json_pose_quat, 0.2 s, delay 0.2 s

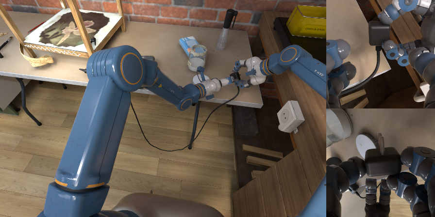R 675 -213 110, 41 51 -76, -63 -44 -64, 28, tips 0 -26 116, 16 30 118, -16 18 114. L 626 -140 107, 66 -74 -14, -41 -51 76, 59, tips 0 42 116, 15 -40 117, -15 -40 117. Camera 54 12 627, 60 10 -79, 17 -99 0
{"right": {"position": [0.675, -0.213, 0.110], "rotation": [0.339, -0.846, 0.404, -0.078], "gripper": 0.028, "thumb": [0.000, -0.026, 0.116], "index": [0.016, 0.030, 0.118], "middle": [-0.016, 0.018, 0.114]}, "left": {"position": [0.626, -0.140, 0.107], "rotation": [0.496, 0.755, 0.013, 0.430], "gripper": 0.059, "thumb": [0.000, 0.042, 0.116], "index": [0.015, -0.040, 0.117], "middle": [-0.015, -0.040, 0.117]}}

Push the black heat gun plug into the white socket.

{"right": {"position": [0.675, -0.213, 0.111], "gripper": 0.013, "thumb": [0.000, -0.022, 0.115], "index": [0.010, 0.021, 0.115], "middle": [-0.014, 0.020, 0.115]}, "left": {"position": [0.632, -0.150, 0.105], "rotation": [0.471, 0.760, 0.017, 0.448], "gripper": 0.054, "thumb": [0.000, 0.038, 0.115], "index": [0.015, -0.038, 0.117], "middle": [-0.015, -0.038, 0.117]}}
